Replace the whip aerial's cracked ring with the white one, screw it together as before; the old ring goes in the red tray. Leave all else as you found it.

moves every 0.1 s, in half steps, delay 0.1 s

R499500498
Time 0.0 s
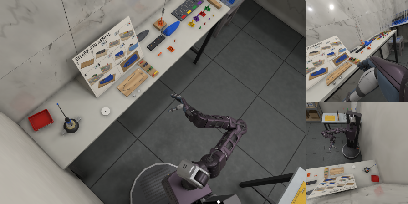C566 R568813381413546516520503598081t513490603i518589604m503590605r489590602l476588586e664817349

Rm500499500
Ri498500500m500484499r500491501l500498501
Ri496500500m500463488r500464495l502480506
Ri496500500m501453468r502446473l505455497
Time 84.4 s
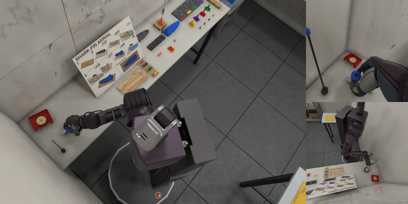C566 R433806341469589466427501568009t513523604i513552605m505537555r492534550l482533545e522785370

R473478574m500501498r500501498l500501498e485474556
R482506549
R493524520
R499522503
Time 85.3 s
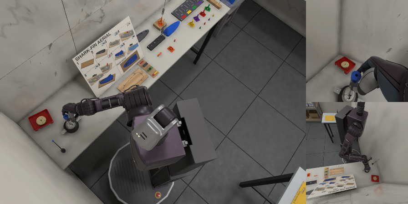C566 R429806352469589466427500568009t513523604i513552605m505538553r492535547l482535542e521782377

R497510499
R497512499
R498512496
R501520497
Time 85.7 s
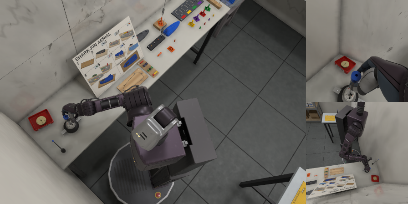C566 R429809352469589467427500568009t513523604i513552605m505538553r492535547l482535542e522782376

R501528497
R499534498
R499536498
R501530497
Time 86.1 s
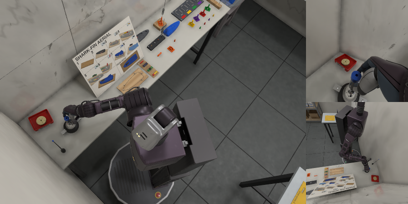C566 R429815352470589466427501568009t513523604i513552605m505538553r492535547l482535542e523783374

R501520497
R500518500
R500520500
R499522498e502500499
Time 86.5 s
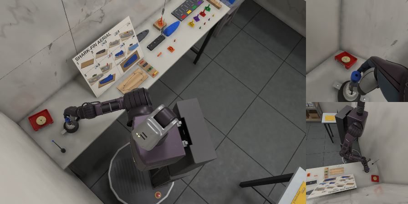C566 R429820352469589466427500568009t513523604i513552605m505538553r492535547l482535542e524783373

R501518497t501510498i501492498
R499512498t500503499i500497499
Rt500499500i500501500
Rt500497500i500503500
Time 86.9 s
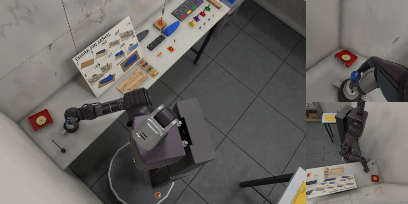C566 R429822352469589467427500568011t513522604i513553605m505538553r492535547l482535542e524784372

Rt500495500i500505500
Rt500491500i500510500m500499504r500500503l500499503
Rt500494500m500500505r500499503
Rm500500506r500499506l501498505
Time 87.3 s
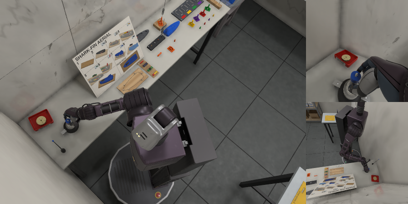C566 R429822352469589467427500568022t513515604i513562605m505537556r492535549l482534544e524784372

Rm500500505r500500504l500499502
Rm500499504r500500503l501498503
Rm500499503
Rm500500502r499500502l500500503
Rl500500501
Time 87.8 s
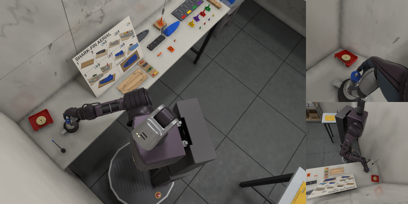C566 R429822352469589467427500568024t513514604i513564605m505536562r492535554l482532549e524784372

Rr500500501l500500501
Rr500499501l500500501
hold
R503494501500498500500t500503500i500498500
R507482506500492500500t500508499i500493499m500500498r500500499l500501499
R510468509501484502500t500502500i500498500m500500499r501500500l501500500
R510454509499476503500t500498500i500502500m500500501r501500500
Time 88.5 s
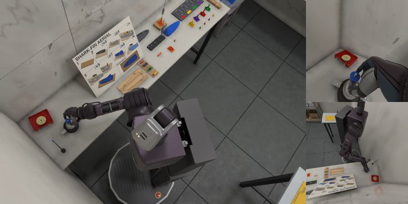C566 R429820352471589466424500565018t513518604i513560605m505537561r491534555l482533550e525781377

R502450495498470501500t500496501m500500501r500500501
R488456472498466501500
R472468449498464501500
R461478432498462501500
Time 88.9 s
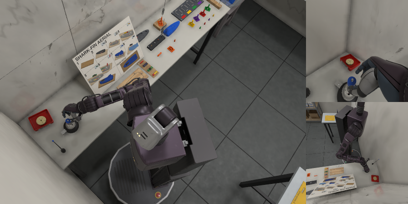C566 R429811350477588459412500548023t513515604i513564605m505537562r492534556l483532550e519775387

R461496423498462501500e426492509
R469514426496464502500
R480536432496464500500
R492556438497462499500
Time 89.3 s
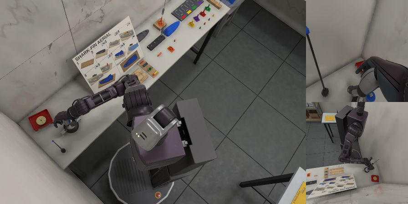C566 R422812336488588453403500524023t513515605i513564605m505537562r492534556l483532550e506774387

R498568444498464501500
R500570448498466501500
R501560456498472501500
R500542470498480501500
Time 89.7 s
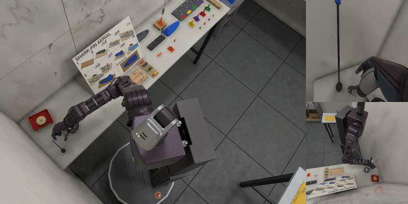C566 R422825325500587451400500500023t513515605i513564605m505537562r492534556l483532550e499775384

R501524482498488501500
R501510493
hold
hold
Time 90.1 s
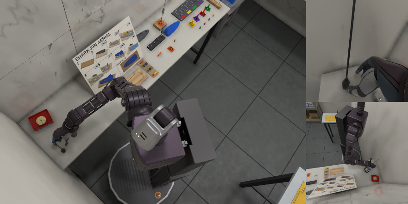C566 R422829322504587450400500492023t513515605i513564605m505537562r492534556l483532550e497775384

R501500497
R500502496
R503508486
R503514477
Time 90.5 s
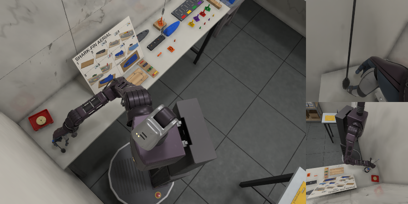C566 R422830321504587450400500492023t513515605i513564605m505537562r492534556l483532550e497775383

R503524471
R502532473t500506500i500496500
R503530481
R503524492t500506500
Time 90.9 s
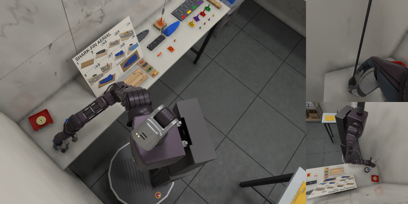C566 R423835316504587450400500492018t513519605i513561605m505537562r492534556l483532550e497779377

R502514499t500505500i500496501
Rt500505500
Rt500504500i500496500
Rt500504500i500493500
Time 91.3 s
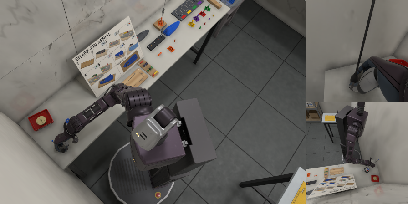C566 R423837316504587450400500492010t513524605i513557606m505537562r492534556l483532550e497779377

Rt500505500
Rt500503499i500496499
Rt500508497i501492497m500500499r500500498l500500499
Rt501513495i502488495m500500497l500500498
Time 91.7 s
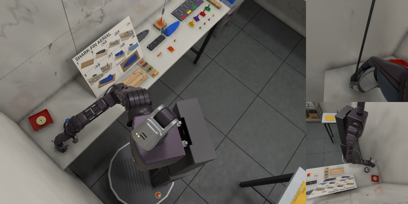C566 R423837316504587450400500492008t513525605i513555606m505537562r492534555l483532550e497779377

R499496498t501514496i502487496r500500497
R499482498500494500500t501514496m500500497l501500498
R500464500500488500500m500500497r500500498l501500498
R501438508500478500500r500500498
